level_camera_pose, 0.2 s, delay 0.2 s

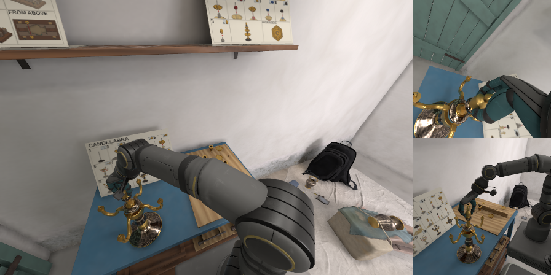R -275 420 266, 2 100 -1, -96 2 29, 21, tips 10 24 104, 20 58 105, 6 57 105. Base. Camera 707, 0 59 81, 100 0 0
R431605316502600499404502529021t500500500i500500500m500500500 B500500500

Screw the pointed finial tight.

R431605316500600499471501596006t504509498i499495499m500495499
